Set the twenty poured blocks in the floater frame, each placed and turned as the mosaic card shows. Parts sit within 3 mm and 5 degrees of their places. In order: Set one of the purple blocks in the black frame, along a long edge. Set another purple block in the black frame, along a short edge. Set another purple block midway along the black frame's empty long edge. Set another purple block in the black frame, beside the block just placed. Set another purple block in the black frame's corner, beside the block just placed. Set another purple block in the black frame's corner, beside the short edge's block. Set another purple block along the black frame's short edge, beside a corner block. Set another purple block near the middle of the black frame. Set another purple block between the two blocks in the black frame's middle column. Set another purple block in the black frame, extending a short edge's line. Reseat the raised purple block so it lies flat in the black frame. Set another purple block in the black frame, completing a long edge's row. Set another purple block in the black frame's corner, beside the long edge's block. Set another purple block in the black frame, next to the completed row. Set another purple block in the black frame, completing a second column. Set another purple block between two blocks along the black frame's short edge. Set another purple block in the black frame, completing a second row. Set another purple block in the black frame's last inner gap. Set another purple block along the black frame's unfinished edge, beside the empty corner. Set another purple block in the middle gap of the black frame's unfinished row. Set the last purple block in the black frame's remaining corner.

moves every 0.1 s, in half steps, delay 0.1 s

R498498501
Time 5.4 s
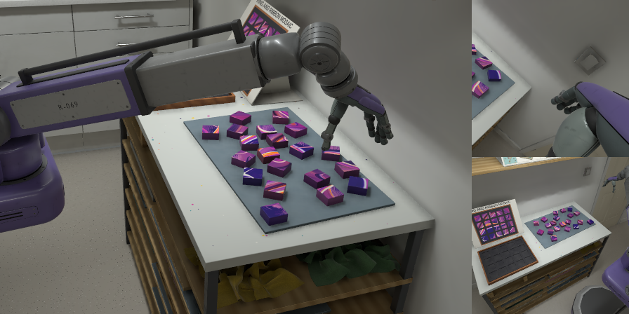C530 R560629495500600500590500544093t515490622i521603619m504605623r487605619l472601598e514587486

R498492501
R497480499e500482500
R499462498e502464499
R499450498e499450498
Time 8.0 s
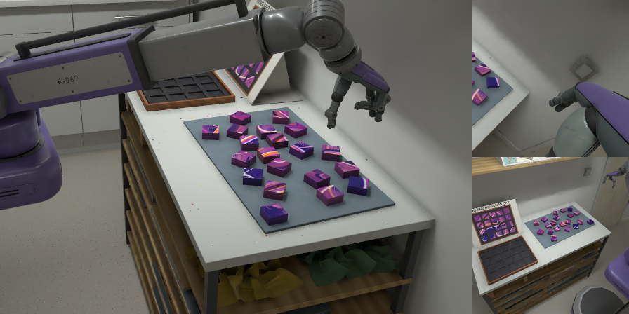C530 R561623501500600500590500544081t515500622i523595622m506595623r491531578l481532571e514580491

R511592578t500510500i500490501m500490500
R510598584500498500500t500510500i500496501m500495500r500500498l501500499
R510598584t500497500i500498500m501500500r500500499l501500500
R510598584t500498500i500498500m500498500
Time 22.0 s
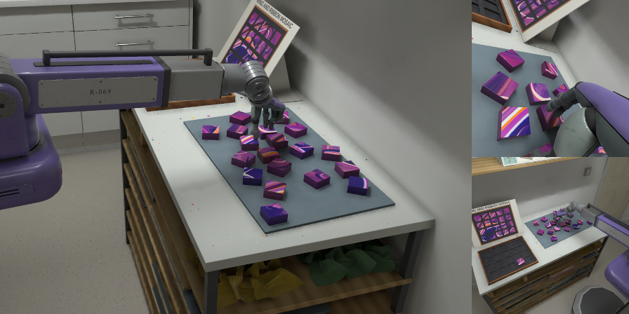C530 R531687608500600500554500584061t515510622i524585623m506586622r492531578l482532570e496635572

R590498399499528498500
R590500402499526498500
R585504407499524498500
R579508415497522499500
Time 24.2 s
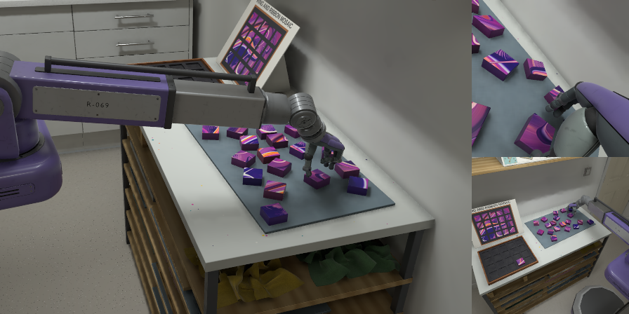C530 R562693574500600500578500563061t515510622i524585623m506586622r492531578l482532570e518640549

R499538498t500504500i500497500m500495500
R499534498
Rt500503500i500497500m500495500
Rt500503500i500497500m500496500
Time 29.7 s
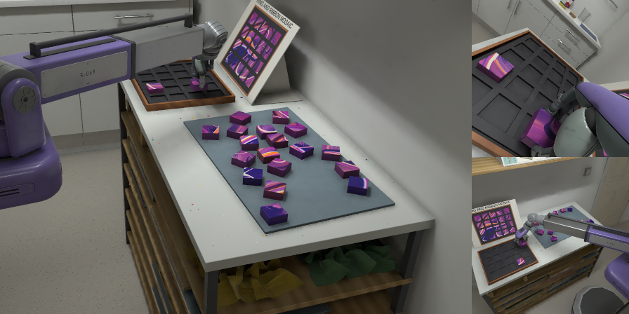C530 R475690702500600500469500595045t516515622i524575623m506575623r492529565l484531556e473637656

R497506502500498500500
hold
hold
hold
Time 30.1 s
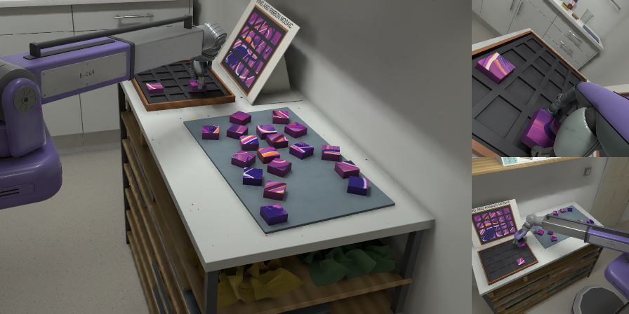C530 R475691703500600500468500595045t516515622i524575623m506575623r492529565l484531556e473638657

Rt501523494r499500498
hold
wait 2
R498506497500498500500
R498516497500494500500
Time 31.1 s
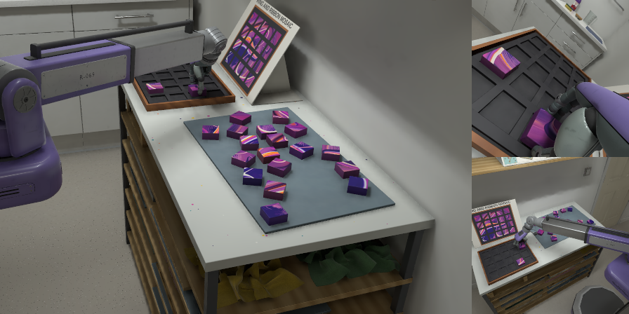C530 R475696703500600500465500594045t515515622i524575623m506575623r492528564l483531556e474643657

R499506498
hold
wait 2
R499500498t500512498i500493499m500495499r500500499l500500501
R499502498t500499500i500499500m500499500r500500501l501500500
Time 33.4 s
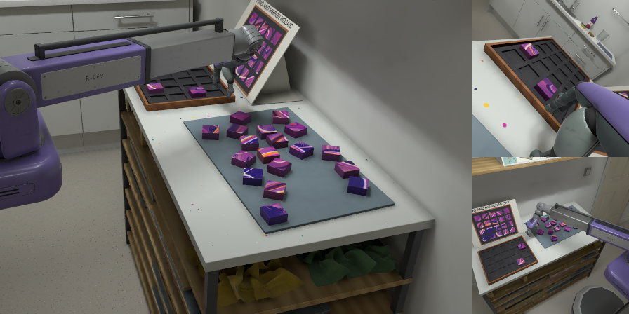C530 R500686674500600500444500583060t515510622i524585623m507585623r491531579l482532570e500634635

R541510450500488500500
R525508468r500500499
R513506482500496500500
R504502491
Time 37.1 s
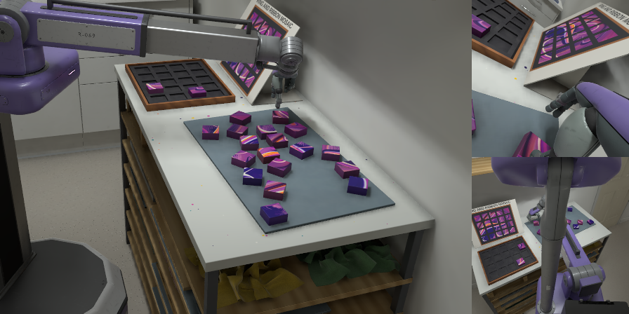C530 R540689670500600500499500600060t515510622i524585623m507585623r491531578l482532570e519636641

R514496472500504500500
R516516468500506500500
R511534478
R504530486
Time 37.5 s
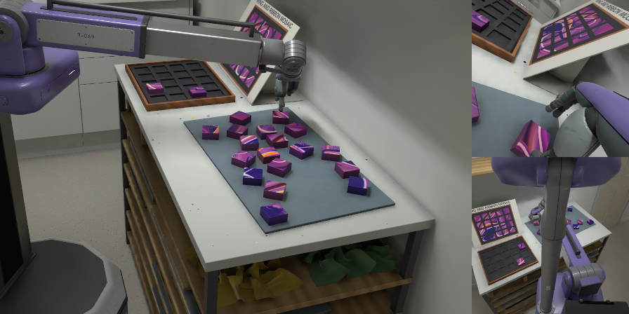C530 R543692666500600500502500600060t515510622i524585623m507585623r491531578l482532570e521639636

hold
hold
hold
R499518498t500504500i500499500m500497500
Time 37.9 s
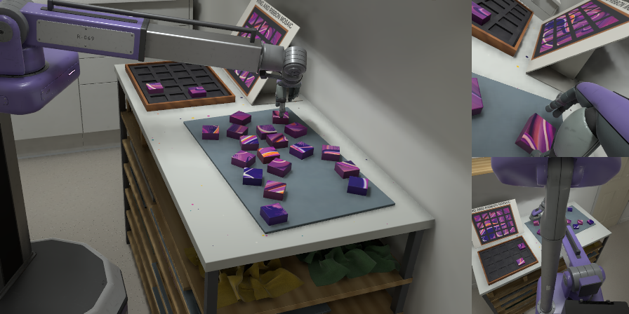C530 R543694665500600500502500600060t515510622i524585623m507585623r491531578l482532570e521641636

R499536498t500505500i500498500m500495500
R499530498t500505500
Ri500498500m500495500
Rm500495500
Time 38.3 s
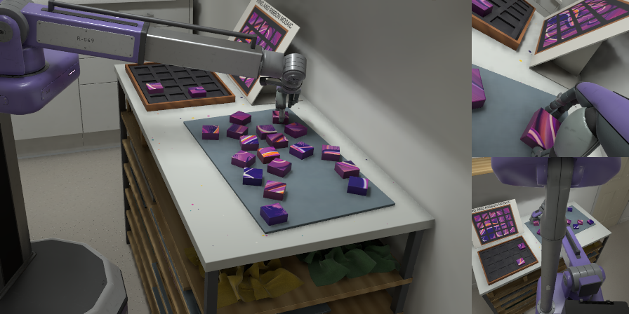C530 R544699665500600500502500600052t515514622i524583623m507580623r491531578l482532570e522645636

Rt500502500i500498500m500495500
R497498499500502500500t500502500m499500500
Rt500498500m500501500
hold
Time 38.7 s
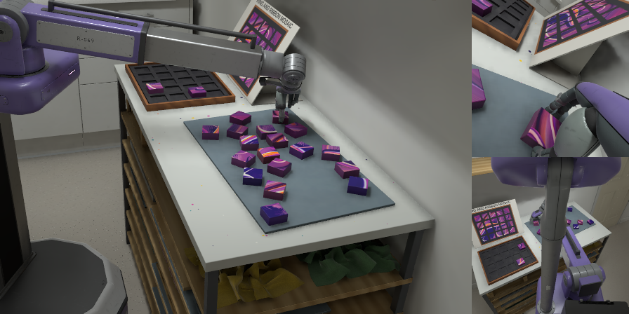C530 R543699665500600500502500600051t515513622i524581623m506579623r491531578l482532570e521645636

Ri500499500
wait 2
Ri500499500
hold
Rt500502500i500504500m500499500
Rt501511498i500499500m500495499r500500498l501500499
Rt500503500i500502500m500498500r500500499l500500501
Rt500499500i500499500
Rm500499500
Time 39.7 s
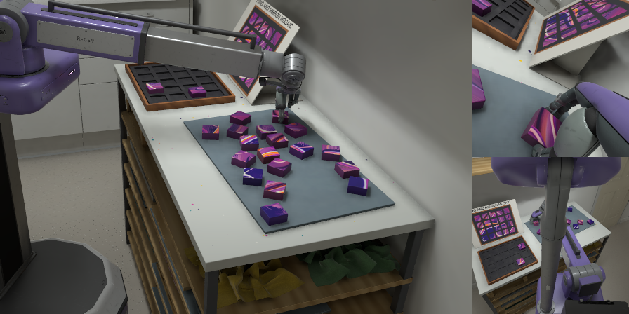C530 R543699665500600500502500600049t515516622i524581623m507578623r491531578l482532570e521645636

hold
hold
Rt500501500
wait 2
Rt500506499i500502500m500497499l501500500
Rt501515497i499497500m499492498r500499496l501500497
Rt501523495i499493500m499488497l502499496
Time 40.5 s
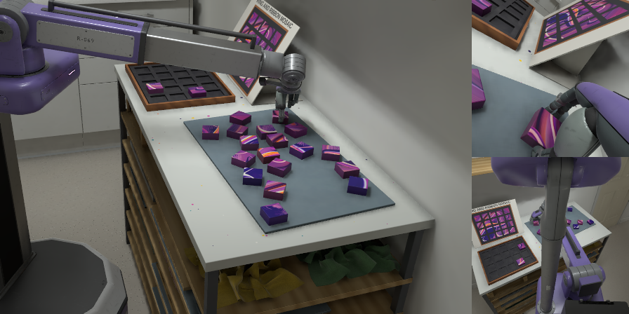C530 R543699665500600500502500600048t516517622i524581623m506578623r491531578l482532570e521645636

Rt501522495i499491500m499487497r500499496
Rm500486496r500499496l502500496
Rr500499496l502500496
Rr500499496
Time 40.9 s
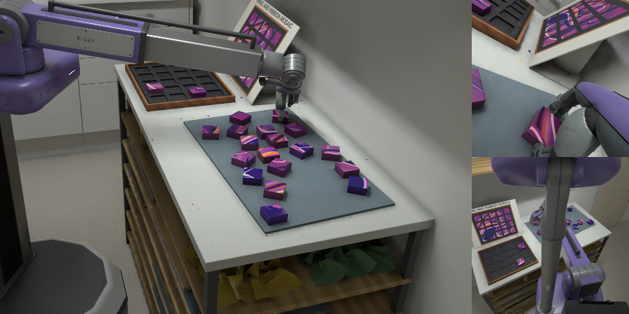C530 R543699665500600500502500600045t516518622i523579624m506577623r492530573l483531564e521645636

Rt500520495r500499496l501499496
hold
Rr500499496l500500497
Rr500499496l500500498
hold
Rr500500496l500500498
hold
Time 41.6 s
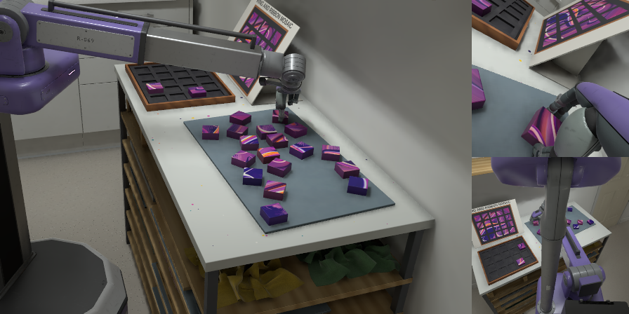C530 R543699665500600500502500600045t516518622i523579624m506577623r492528566l483530557e521645636

hold
Rr500500497
hold
R497492499
R497480499
R498464497500498500500
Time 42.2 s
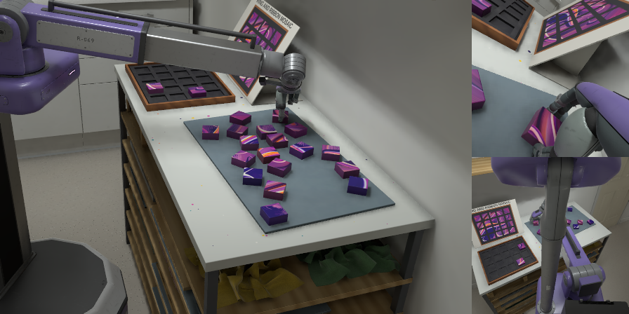C530 R543698665500600500502500600045t516518622i523579624m506577623r492528564l483531556e521644636

R498446497
R499442498
R497462499
R497484499
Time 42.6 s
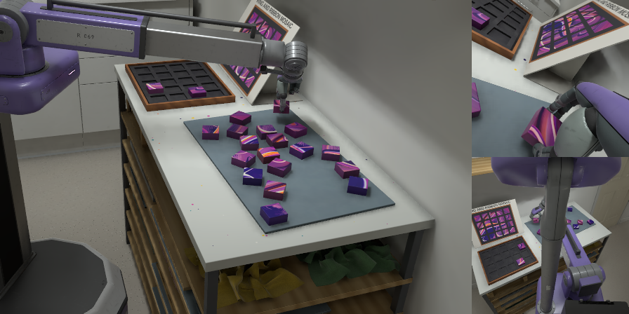C530 R543689665500600500501500600045t515518622i523579624m506577623r492528564l483531556e522636636

hold
hold
R483492507500510500500
R469486517500522500500
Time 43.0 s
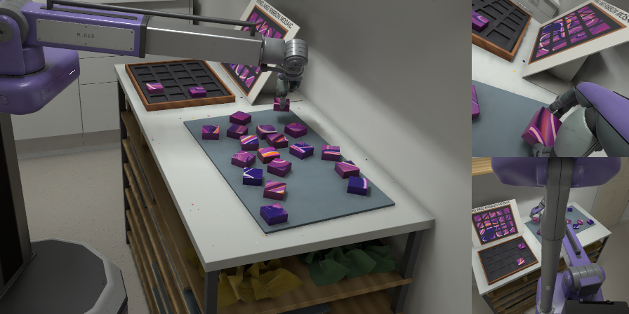C530 R543688665499600500504500600045t515518622i523579624m506577623r492528564l483531556e520636636

R442484532499536498500
R426488544501550497500t499520495r500501498
R410490552502562499500
R409492551502566499500
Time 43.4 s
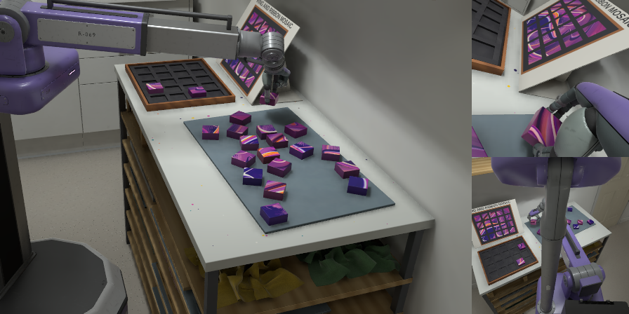C530 R529686674500600500536500593045t514518622i523579624m506578623r492529564l483531556e497634644

R409494551500566500500
R414496550500568500500
R420496549502568499500
R424496549502566499500
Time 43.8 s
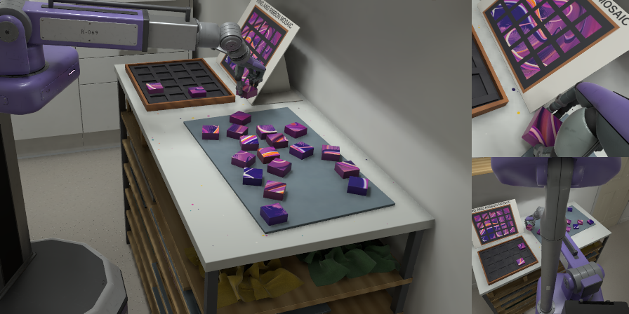C530 R512686684500600500575500566045t514518622i523579624m506578623r492529564l483531556e469633657

R427498550500568500500
R434498550500568500500
R442498553500568500500
R448498554500568500500
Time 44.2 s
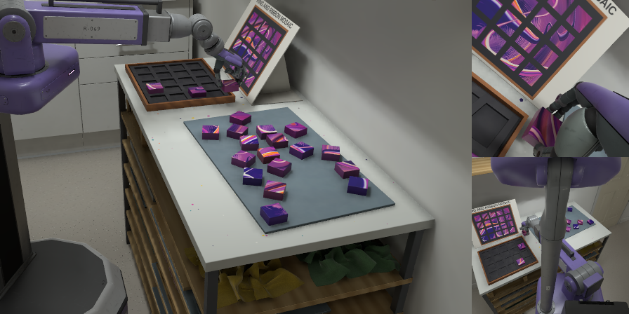C530 R499685694500600500597500525045t514518622i523579624m506578623r492529564l483531556e450633673

R451500557500568500500
R457500558500566500500t502520495
R463500564500568500500
R466500567499568503500
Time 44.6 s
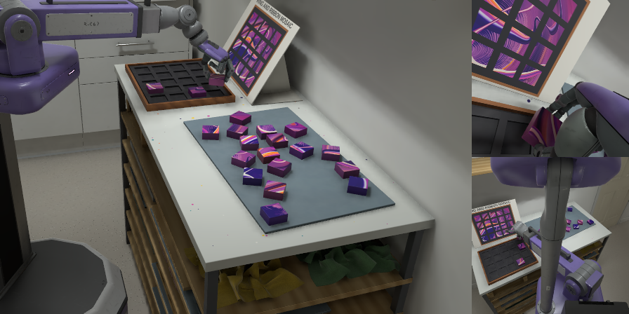C530 R490685706501600501598499478045t515518622i523579624m506578623r492529564l483531556e441633693

R469500572499568503500
R473502575499568503500
R475506578499568503500
R477508577499566503500
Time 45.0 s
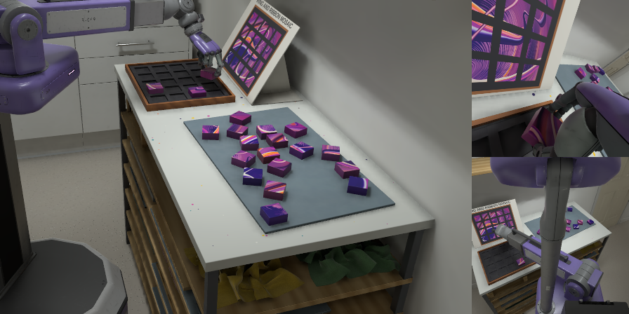C530 R484686721501600500577499436045t515518622i523579624m506577623r492529564l483531556e442634718

R478510576499560503500
R479512569499552503500
R483514555499542503500
R488516541501532502500
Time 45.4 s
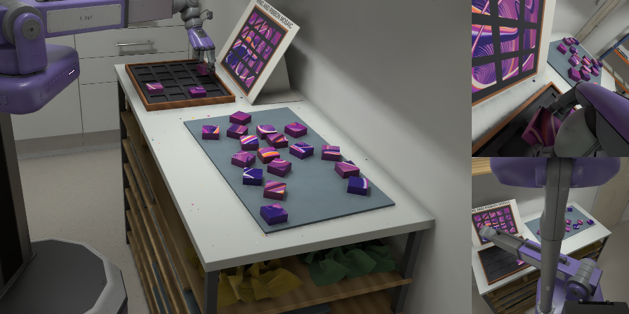C530 R480689735502600500548499412045t515518622i523579624m506577623r492529564l483531556e446636738

R493514524501520502500
R495512512
R497506504501504502500
hold
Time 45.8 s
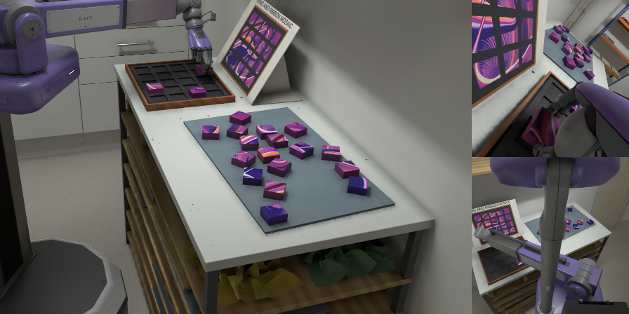C530 R479691739501600500540499408045t515518622i523579624m506577623r492529564l483531556e447638743

R499498498501500502500
R499498498
hold
hold
hold
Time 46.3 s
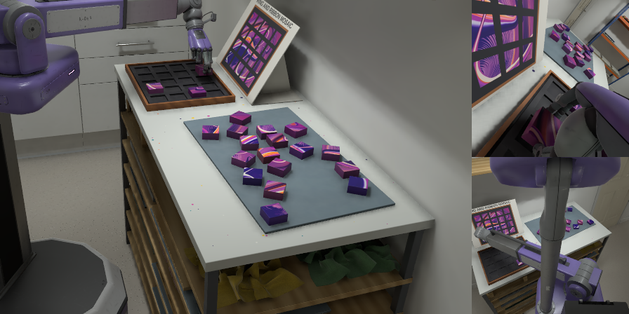C530 R479691739500600500540500408045t515518622i523579624m506577623r492529564l483531556e448638743

R502498499
hold
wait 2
R498508497500502500500
R497520495500504500500
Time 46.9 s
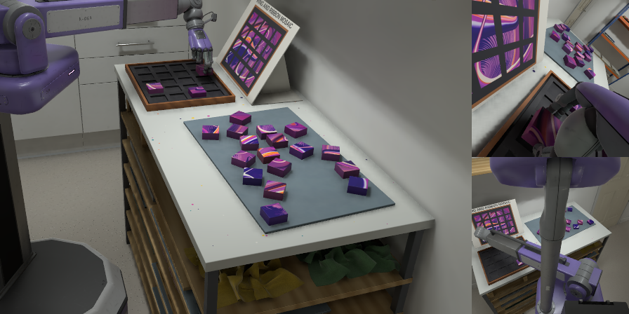C530 R479692739500600500540500408045t515518622i523579624m506577623r492529564l483531556e448639743

R500522496
R501518497
R499516498
R499512498
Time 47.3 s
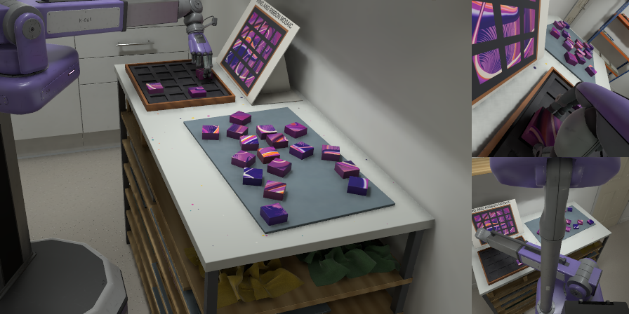C530 R479696738500600500538500408045t515518622i523579624m506577623r492529564l483531556e449643743

R499506498
hold
hold
hold
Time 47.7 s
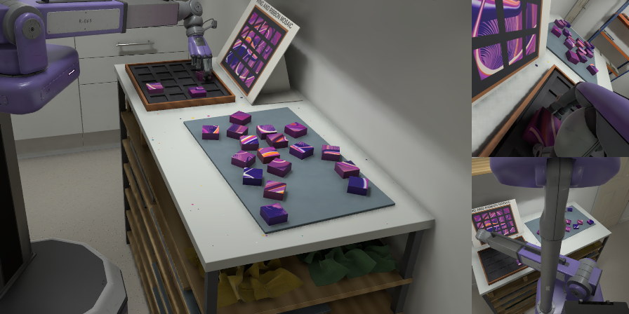C530 R479698738500600500538500408045t515518622i523579624m506577623r492529564l483531556e448644743

R499502498t500510498i500497500m500493499r500500499
R499504498t499500500i499500500m499500500r500500501
R499504498t500499500i500501500m500501500r499500500
Ri500501500r500500499
Rt501500500i500501500m500501500r500500499
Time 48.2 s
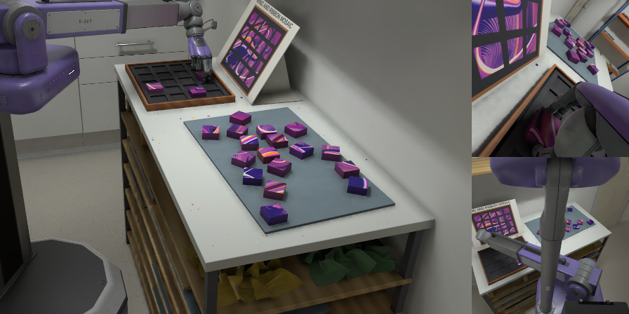C530 R479698738500600500538500408049t515516622i523580624m506579623r492529564l483530557e448644743

R499498498t500499500i500502500m500501500
R499494498t500496500i500504500m500504500
R499486498t500496500i500503500
R499472498t500496500m500504500r500500502l500500502
R502460495t500497500i501503500m500503500r499501505l500499505
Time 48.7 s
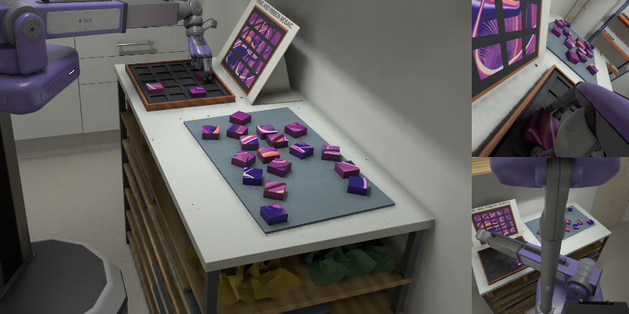C530 R479696738500600500538500408056t515512622i523584624m506583623r493529564l483530557e448642743

R508462482500494500500r499501506l500501507
R518468463500486500500l500500507
R533474431500474500500r499502508l500502508
R546480406500466500500r500501507
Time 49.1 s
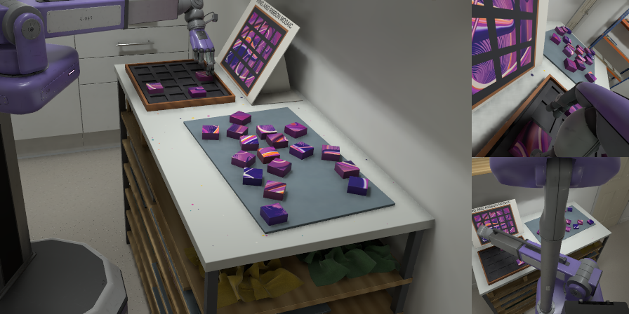C530 R483689731500600500547500412060t515510622i524586623m506585623r492530572l482530565e449636735

R555486389499460498500i500499500r500501504l500502505
R560492382499456498500r500500502
R560496377499454498500l500501502
R562498376499454498500r500500501
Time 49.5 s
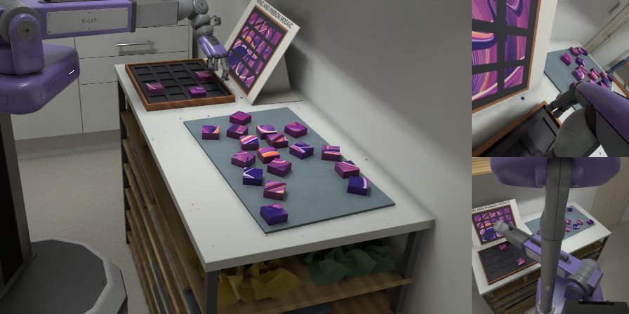C530 R495688709499600500571500429060t515510622i524585623m506585623r491531578l482532569e453635710

R562498376499454498500
R560498377501454497500l500500501
R561498375501454497500
R562498376501454497500
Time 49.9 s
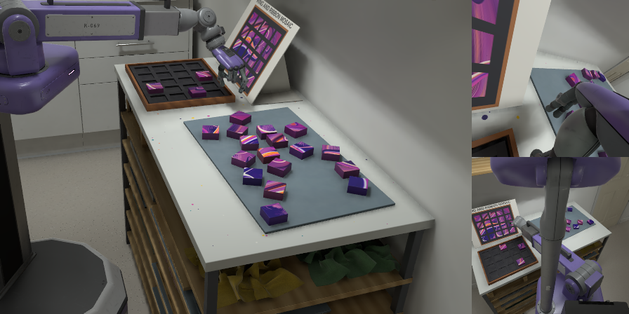C530 R507687684500600500590501456060t515510622i524585623m506585623r492531578l482532570e458634682

R562498376499454498500
R562498376499454498500
R560498377499454498500
R562500376501454497500
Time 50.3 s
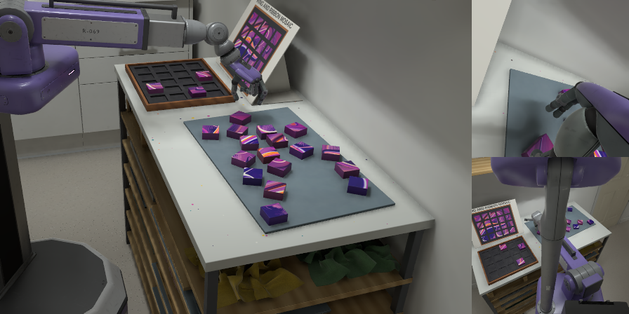C530 R520687660499600500599501487060t515510622i524585623m506585623r492531578l482532570e468634655

R560502377501456497500
R559504380501458497500
R553508393499462498500
R546512406500464500500
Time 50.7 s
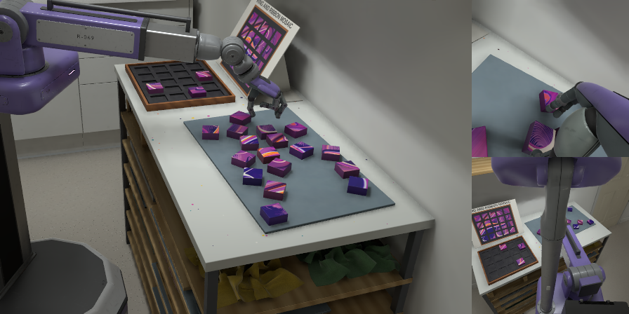C530 R532689637500600500599500517060t515510622i524585623m506585623r492531578l482532570e480636628

R535514428500472500500
R526516444499480498500
R515516464499488498500
R505514481500494500500
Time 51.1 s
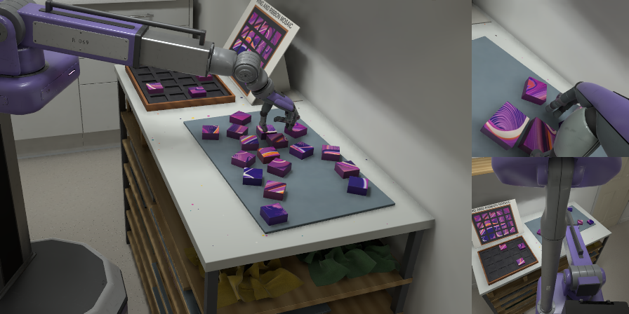C530 R539692625500600500595500532060t515510622i524585623m506585623r492531578l482532570e488639615

hold
R499500498
R499498498
hold
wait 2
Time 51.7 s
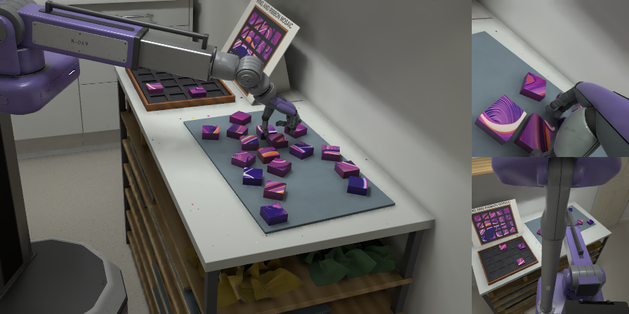C530 R539693624500600500594500533060t515510622i524585623m506585623r492531578l482532570e489640614

hold
R496498500
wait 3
R500518500t500503500i500499500m500497500
R500538500t500505500i500498500m500495500
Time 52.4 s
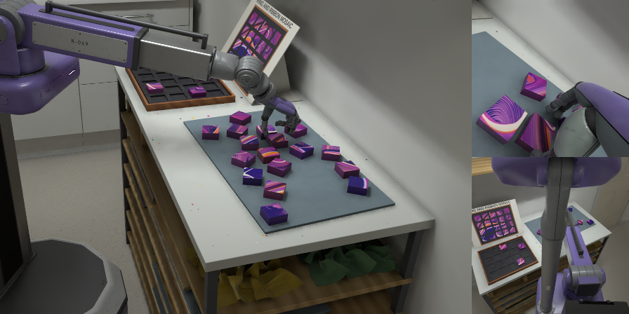C530 R539694624500600500594500533060t515510622i524585623m506585623r492531578l482532570e489641614

R500532500500498500500
Ri500498500m500495500
Rt500497500m500495500
Ri500498500m500495500
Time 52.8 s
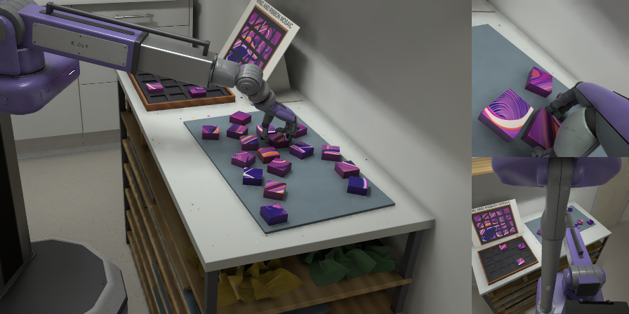C530 R539699624500600500594500534051t515515622i524583623m506579623r492531578l482532570e489645614

Rm501500500
hold
Rm500502500
Ri500499500
hold
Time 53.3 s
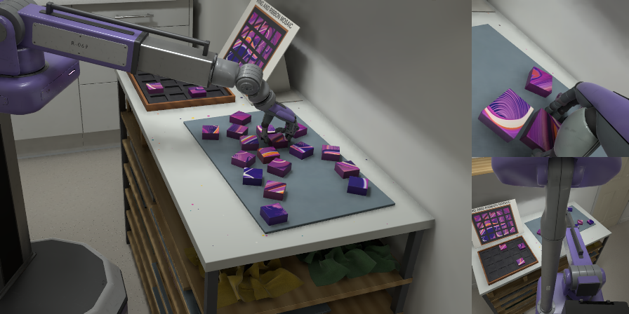C530 R539699624500600500594500534053t515511622i524580623m506578623r492531578l482532570e489645614

hold
Ri500499500
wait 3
Ri500499500
Rt500501500i500504500m500499500
Rt500509499i499500500m500495499r500500498l501500499
Rt500501500i500503500m500499500r500500499l500500501
Rt500503500i500499500m500496500
Rt500498500m501500500l500500501
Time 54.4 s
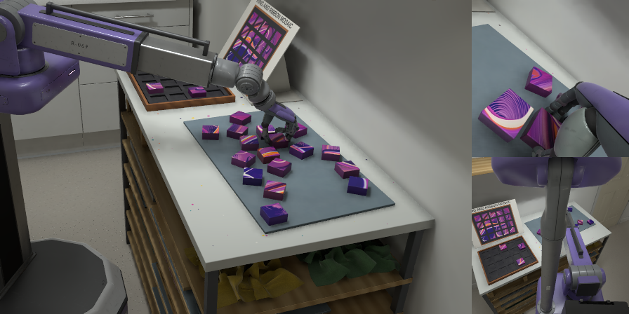C530 R539699624500600500594500534051t515513622i523581623m507577623r492531578l482532570e489645614

hold
hold
Rm499500500
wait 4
Rt500506500i500502500m500497499
Rt501515498i500497500m500492498r500499496l501500497
Rt501523496i499492500m500488497l502499496
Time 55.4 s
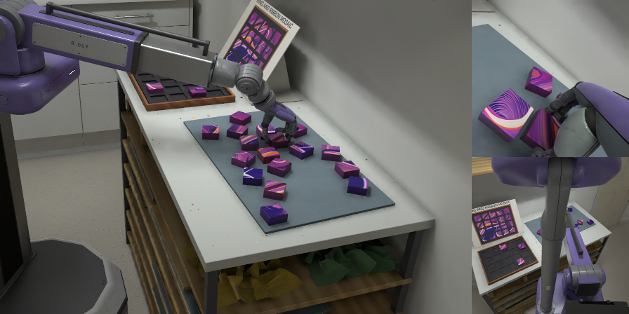C530 R539699624500600500594500534049t515515622i524581623m506577623r492531577l482532570e489645614

Rm500488497r500499496
Rt501520495i499493499m500485496r500499496l502500496
Rr500499496l501499496
Rr500499496
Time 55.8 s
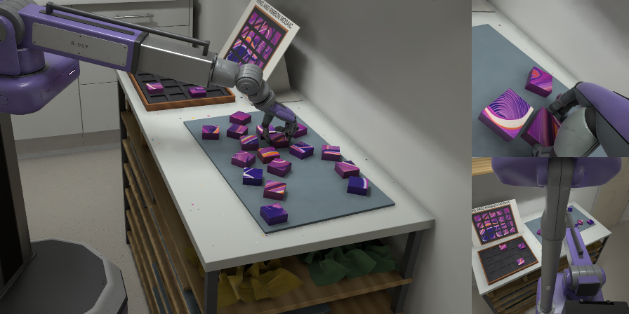C530 R539699624500600500594500534045t516518622i523578623m506577623r492530573l483531564e489645614

Rt500519495r500499496l501499496
Rr500499496l501500496
R497490499
R496480497i500494500r500499496l500500498
R496460497
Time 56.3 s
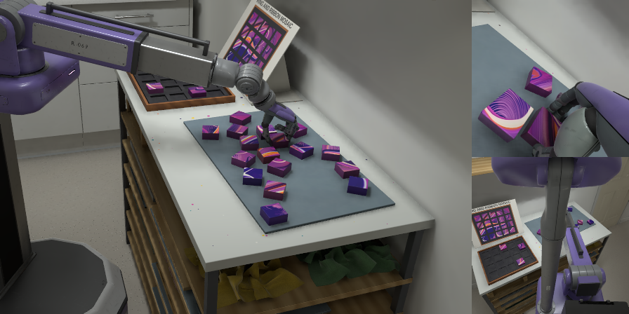C530 R539698624500600500594500534045t516517622i523578623m506577623r492528568l484530559e489643614

R497440499r500500496l500501498
R497444499
R497470499
hold
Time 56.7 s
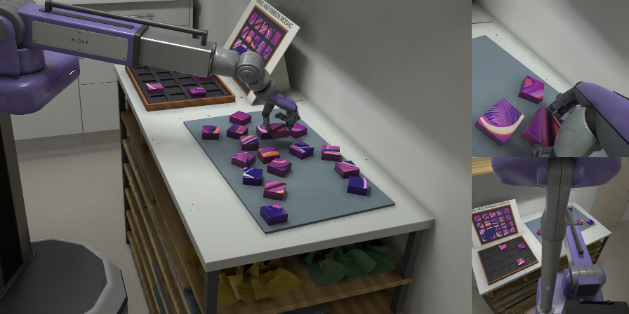C530 R539689624500600500594500534045t516517622i523578623m506577623r492528565l483531557e489636614

Rt499520495r500501498
hold
R497496502502502499500
R489490517502506499500
